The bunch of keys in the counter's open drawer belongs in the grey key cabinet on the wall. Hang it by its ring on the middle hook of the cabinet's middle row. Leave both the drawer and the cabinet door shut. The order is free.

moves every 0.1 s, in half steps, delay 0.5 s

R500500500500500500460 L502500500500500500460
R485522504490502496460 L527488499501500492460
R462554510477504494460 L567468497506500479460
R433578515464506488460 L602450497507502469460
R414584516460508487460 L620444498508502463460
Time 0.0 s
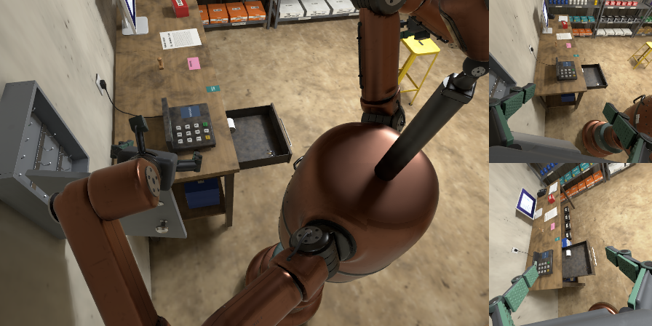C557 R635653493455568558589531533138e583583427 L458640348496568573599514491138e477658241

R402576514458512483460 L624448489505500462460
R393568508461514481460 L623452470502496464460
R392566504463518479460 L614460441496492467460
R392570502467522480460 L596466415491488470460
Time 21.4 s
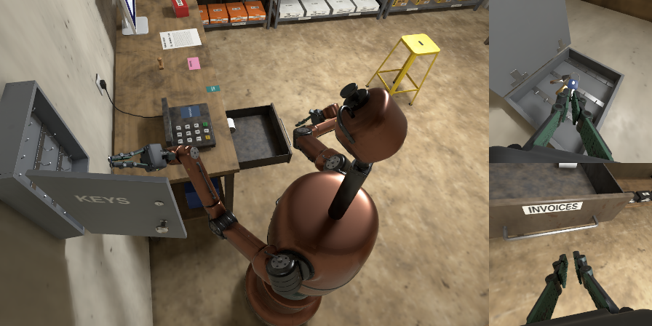C557 R608871562439578515482468593016e595802484 L399701380437442448470457585008e490794367

hold
hold
hold
L471502489
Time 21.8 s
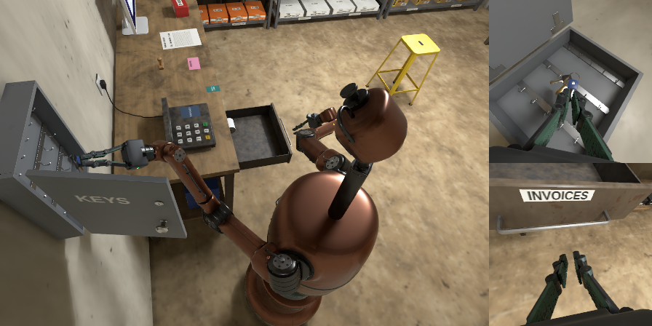C557 R607876562439578513480469593016e596803484 L386691373428451451473454585008e486786369

L446504483
L433504476
L441504480
L460502487
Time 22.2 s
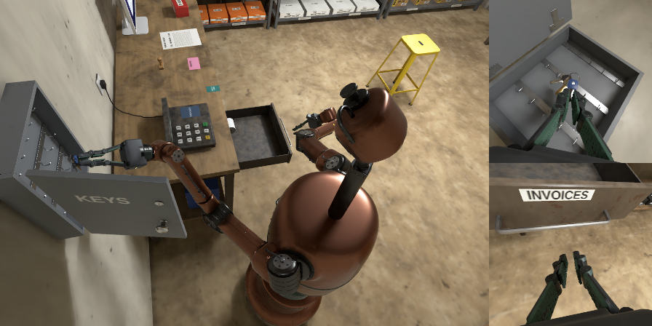C557 R607876562439578513480469593016e596803484 L386690374427451452474454585008e486786369

L473500491
L481504495
L481506495
L481506495
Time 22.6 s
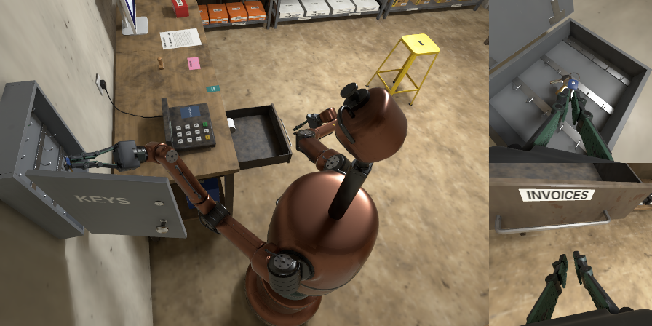C557 R606876562439578513480469593016e596803484 L378691371428451451473454585008e481783366

L483506495
L487512496
L492514497
L496510497
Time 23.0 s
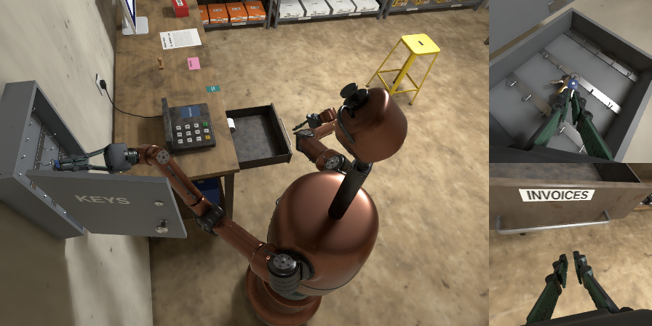C557 R607877562439578513480469593016e596803484 L373692370427451452474455585008e479781365

hold
L498504500500500498500
hold
hold
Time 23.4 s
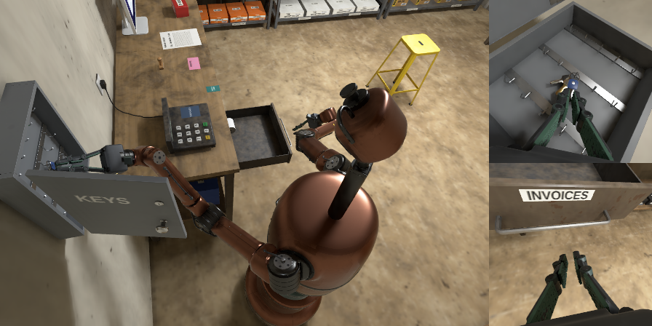C557 R607877562439578513480469593016e596803484 L370693369427451452474455585008e478781364

L498504500500500498515
hold
hold
hold
L502498498
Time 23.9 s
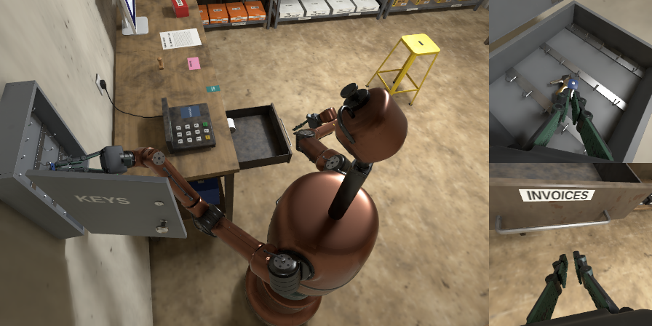C557 R607876562439578513480469593016e596803484 L370694369427451452474455585008e477782363

L508500501
L518500503
L532502505
L543502507
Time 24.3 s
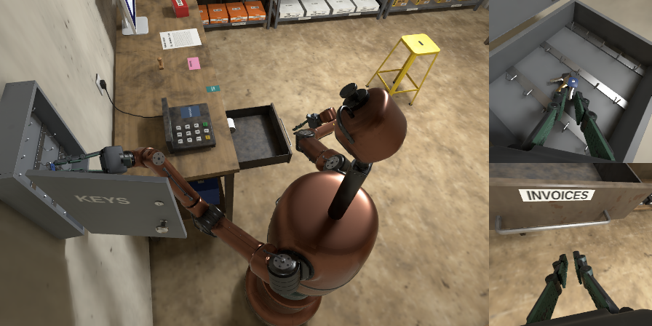C557 R607876562439578513480469593016e596803484 L369694369427452452473455585023e478782364

L557506510
L569512514
L584518517
L590518518e552548515
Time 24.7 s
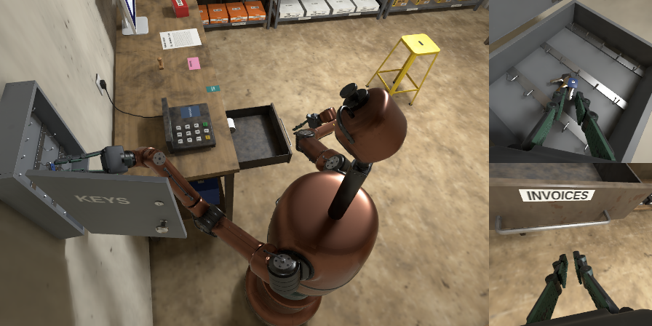C557 R607876562439578513480469593016e596803484 L371694369427452452473455585023e479783364

L569514512
hold
hold
hold
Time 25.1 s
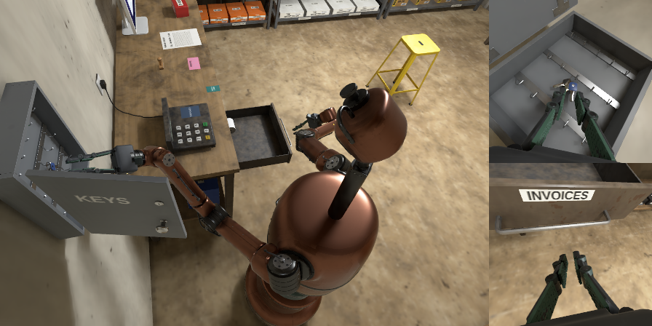C557 R607876562439578513480469593016e596803483 L381696372427452452474455585023e486789367

hold
R500500500500500500484 L541512489513504508477
L577528477525506519500
L598556470532508528500
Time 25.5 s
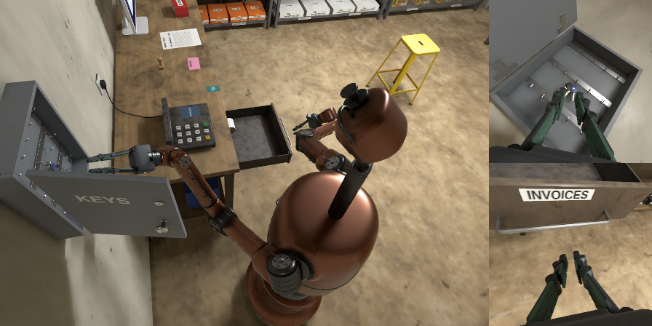C557 R607877562439578513480469593016e596803484 L392698374427452452474455585023e491794369

L591574465531508534500
R500498498 L570598461524506537500
L555612455516502537500
L544616447503498539500
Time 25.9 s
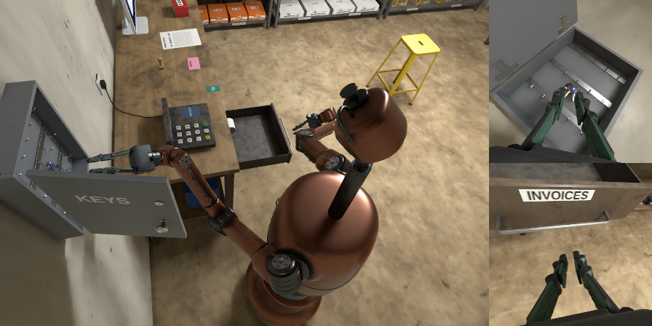C557 R606877562439578513480469593011e596803484 L397700372428452450477449583018e494797369

L539616438493496539500
L536610423485492538500
L535602413481490537500
L541590402477488537500
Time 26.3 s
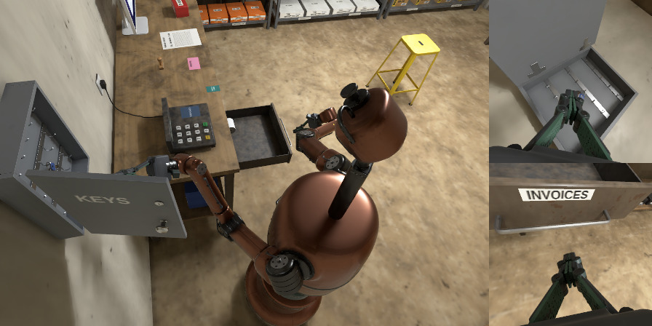C557 R607877562439578513480469593000e596803484 L409712367434447447490435576000e502813361

L546580396475488536500
L554566390475488536500
L559552384477486539500
L567538382477486539500
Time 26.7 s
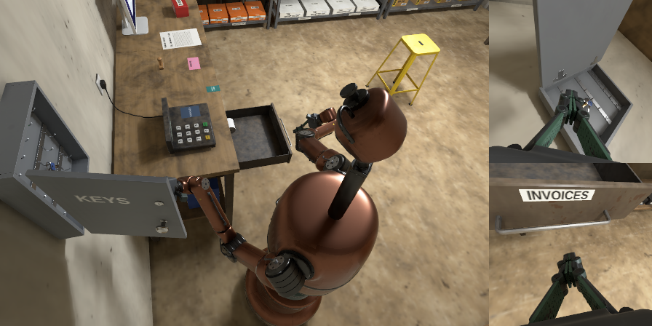C557 R606877562439578513480469593000e596803484 L416731357448432448503438578000e505829338

L573526383479486539500
L579514384479486539500
L585502387481488539500
L590490392483488540500
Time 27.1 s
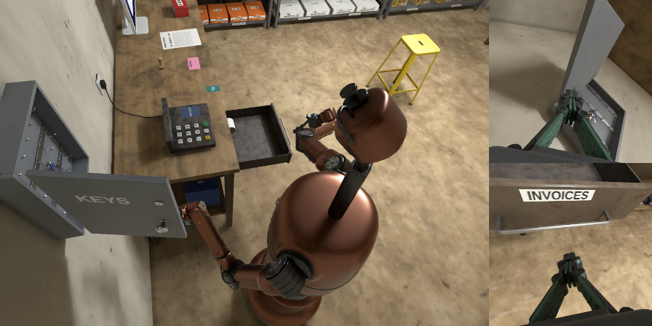C557 R607876562439578513480469593000e596803484 L425746337469415457510452587000e507838311

L595478397485488542500
L600466406486488544500
L602454414486490544500
L606442429486490544500
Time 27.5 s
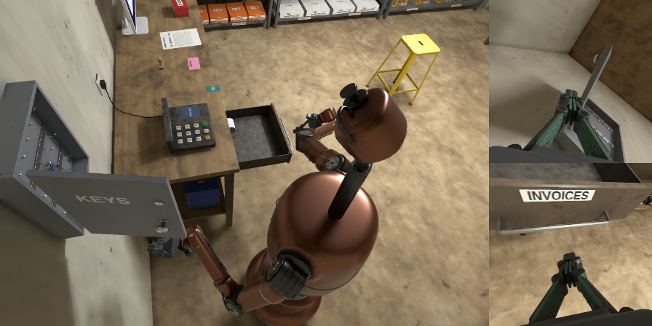C557 R607876562439578513480469593000e596803484 L436749320489407466512465593000e511838287

L609432444484488544500
L607420468481486541500
L601414489475484536500e489456433
L579414512469480527500e489454435
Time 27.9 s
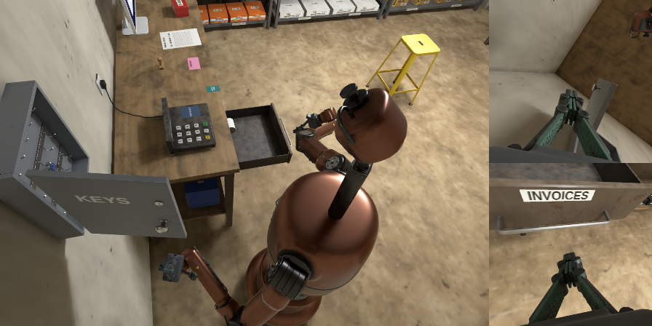C557 R607876562439578513480469593000e596803484 L452745303513404476513477597000e514834268

L554420530464478518500
L519432540462474508500
L492444547462474499500
L473460548461472491500
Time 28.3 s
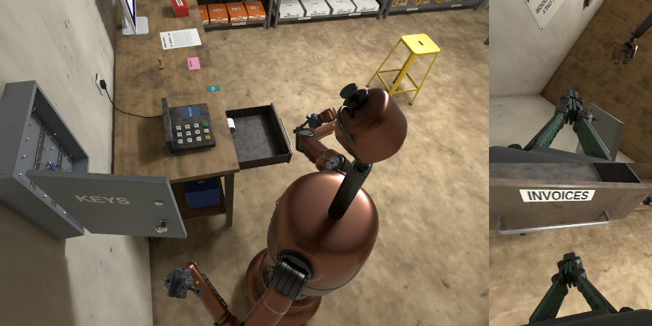C557 R607876562439578513480469593000e596803484 L471734294538408487510491599000e513827255

L462468546462472487500
L457478539464472484500
L451482534464472484500
L451488528465470482500
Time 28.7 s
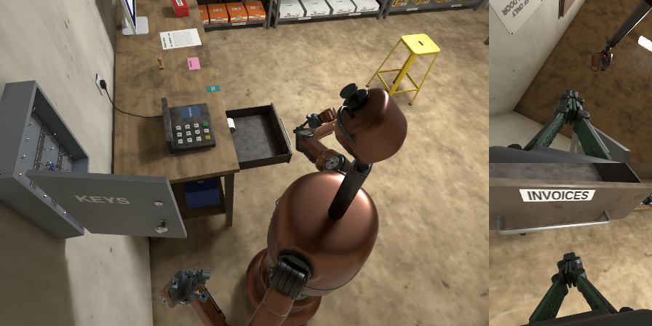C557 R607876562439578513480469593000e596803484 L479720299547412512497512599000e511819244

L450492520465470482500
L451496514467470482500
L452498508467470482500
L451498504469470480500
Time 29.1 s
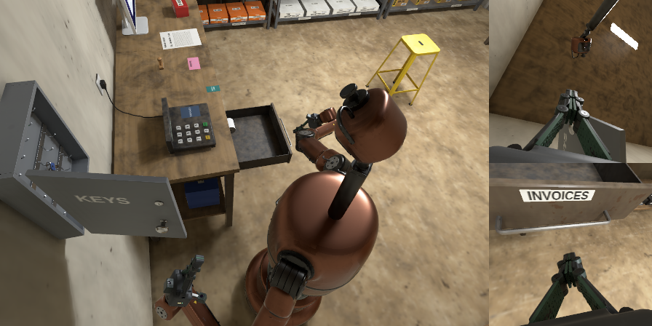C557 R606876562439578513480469593000e596803484 L473715306537415538483534593000e513810234

L449500501469470480500
L436500497472472483500
R494500499 L425502501476476486500
R457500491 L435500535483482491500
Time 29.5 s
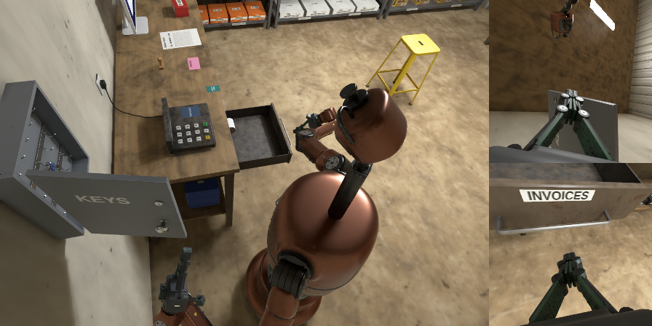C557 R607876561439578513480469593000e596803484 L463714310518424562471557577000e519800224

R414500483 L458500580489486494500e450506520
R380500475 L482498617492484497500e438536540
R371500474 L491500634492476499500
R371500472e391484463 L493498637490468498500
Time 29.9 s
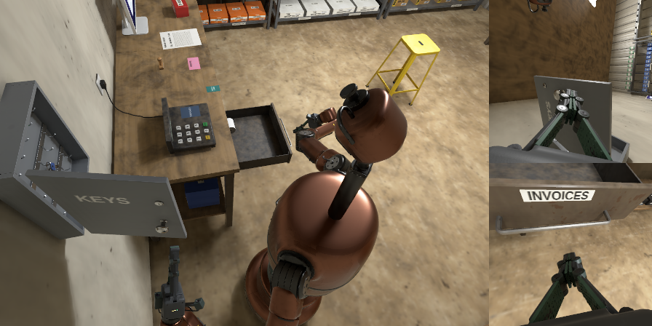C557 R607876561439578513480469593000e596803483 L453713310499435576466572561000e523791218

R363498470 L486496640486464500500
R359498470 L469498635484462497500
R361498470 L453500630484460497500
R363498470 L444498624485460495500
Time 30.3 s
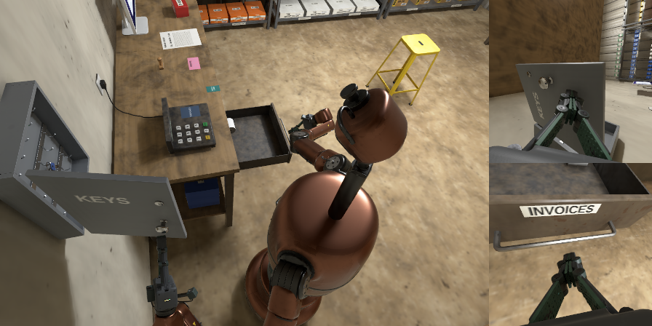C557 R591877558440578514480468593000e580803479 L446714326490440579463576553000e514794223

R365498471 L433496620485460495500e392530644
R365498471 L420496612485460493500e396510642
R363498470 L407496604485458493500
R363498470e437474453 L397496592485458491500
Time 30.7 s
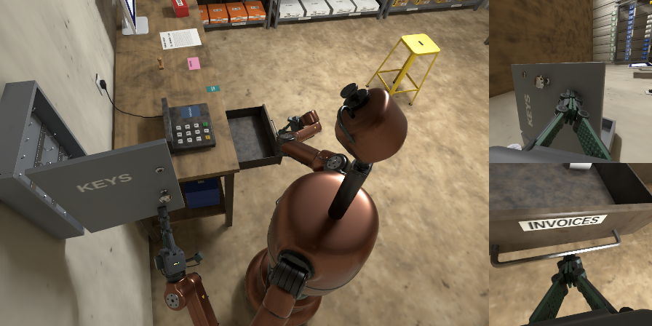C557 R571877554440578514481468593000e563800472 L443713347475445580454579540000e498805240

R363498468e443474454 L389496580485458491500
R365498469e449474457 L379496566486460489500
R367498469e453478457 L373496555488460490500
R375498470e460480461 L371496541488460490500
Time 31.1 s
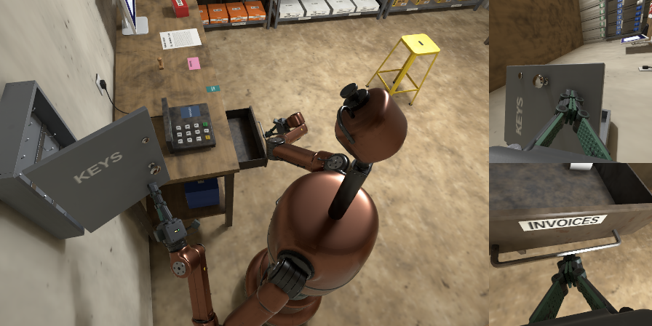C557 R546877549440578514481468593000e550796463 L428713369452453574449584519000e481810265

R387498472e467484466 L378496528490462490500
R408498478e478486474 L394496514492466490500
R426496481 L413496507493472493500
R446496487 L435498503495480493500
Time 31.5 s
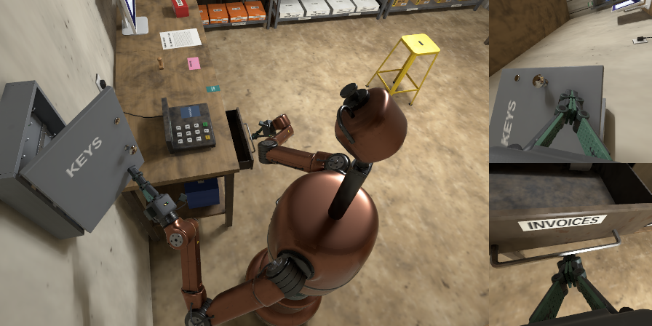C557 R527877545439578514481468593000e541792455 L411713380435461565451587502000e469805285

R457496489 L453498502497486495500
R473496493 L474498500498492498500
R485496495
hold
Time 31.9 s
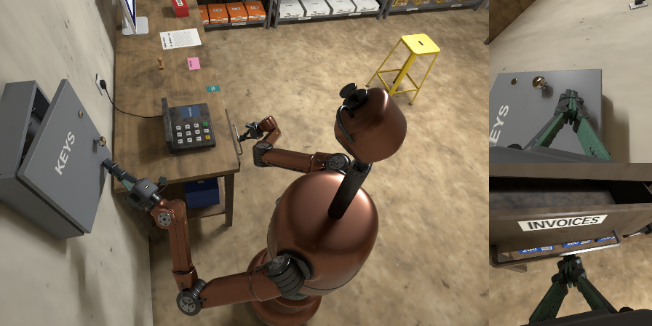C557 R509877541440578514480469593000e536790450 L390712384420469551457589487000e463800298

L496498499
R490496496
hold
hold
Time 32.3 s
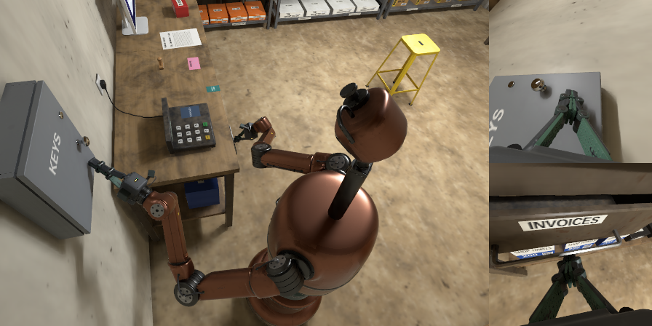C557 R504877539440578514481469593000e535789449 L383712384415472545460590482000e462798302

hold
hold
hold
hold
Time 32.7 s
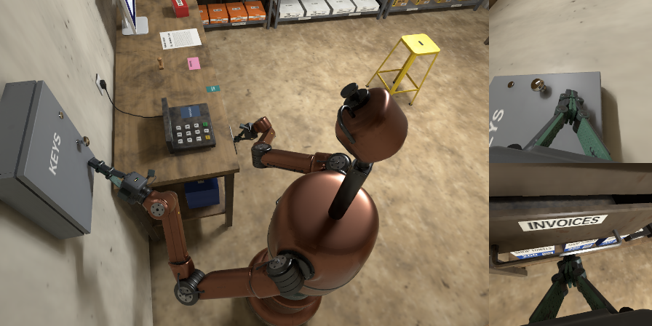C557 R504877539440578514481469593000e535789449 L383712384415472545460590481000e462798302

hold
R534488506 L537498488e501504484
R575478515 L579498477e507512473
R618468524 L617498467e514520468
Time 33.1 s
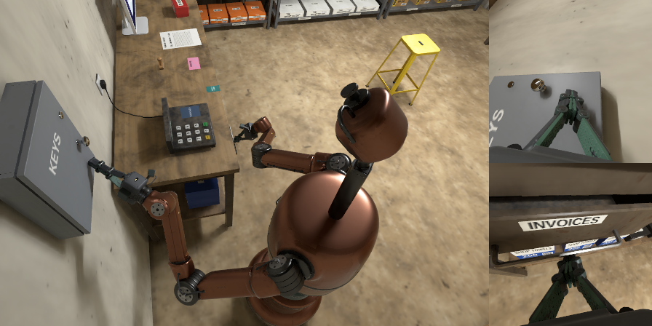C557 R504877539440578514481469593000e535789449 L383712384415472545460590481000e462798302

R625470526 L625496469e514520476
R590482520 L589496481
R547492510 L544500491
R514498502
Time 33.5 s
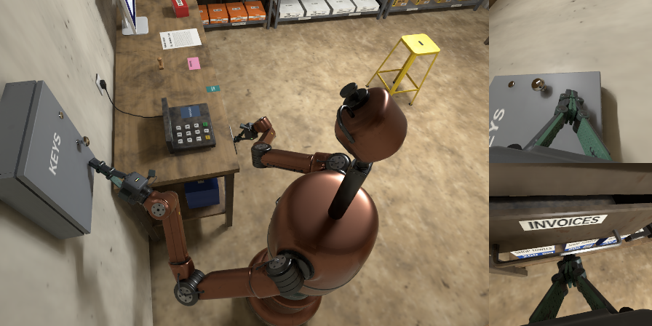C557 R510875541439578514480468593000e535789450 L389712381415472544461590481000e462798300

R502498500
R500500500
hold
hold
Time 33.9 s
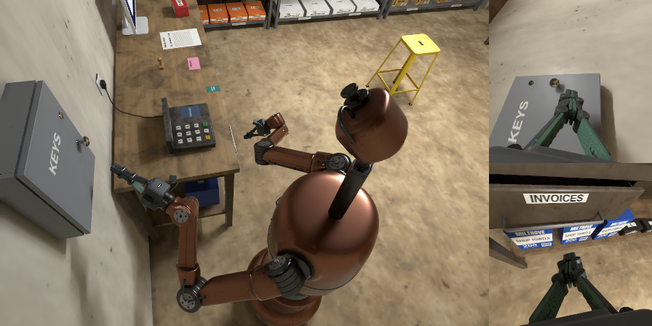C557 R524872544439578514480468593000e539790455 L403712378415472545460590482000e464801297

hold
hold
hold
L500500500
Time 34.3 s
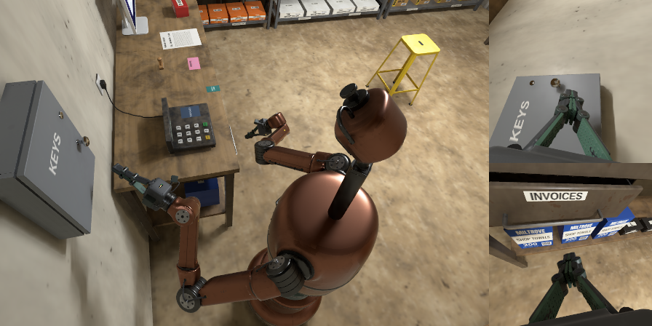C557 R524871544439578513480468593000e539790455 L404712378415472545460590482000e464801297

hold
hold
hold
hold
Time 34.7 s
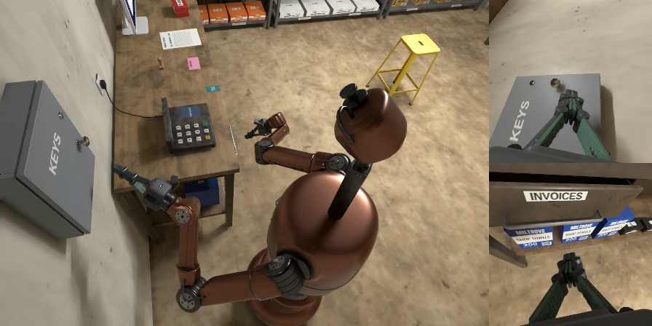C557 R524871544439578513480468593000e539790455 L404712378415472545460590482000e464801297

hold
hold
hold
hold
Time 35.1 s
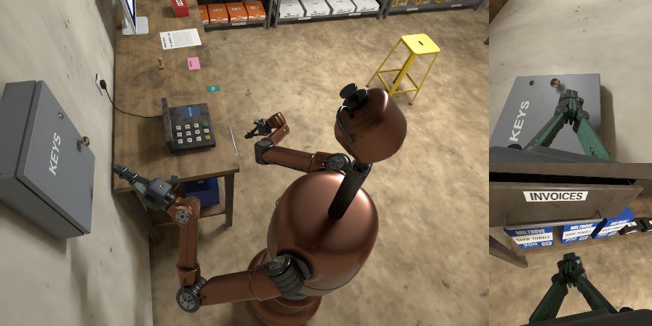C557 R524871544439578513480468593000e539790455 L404712379415472545460590482000e464801297

done
